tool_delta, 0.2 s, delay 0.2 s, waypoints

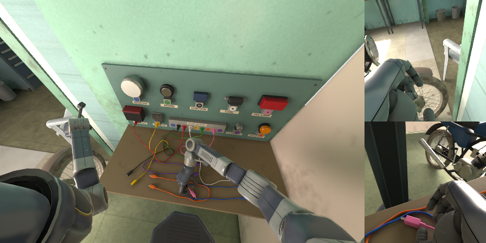R 43 735 166, 30 86 -42, -78 -3 -62, 19, tips 16 23 106, 17 70 107, 7 44 74, -10 40 66, -21 39 60. L -564 594 455, -9 86 49, 100 9 3, 25, tips 16 -20 106, 16 -75 107, 6 -43 74, -10 -40 66, -22 -39 59. Base. Camera 757, 0 76 65, 100 0 0

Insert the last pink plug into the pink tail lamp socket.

R500500526500499500493t501504500i501492500m500500500r500501499l500500500 L500501499499500501501t500500500i500499500m499500500r500501499l500500499 B500499500
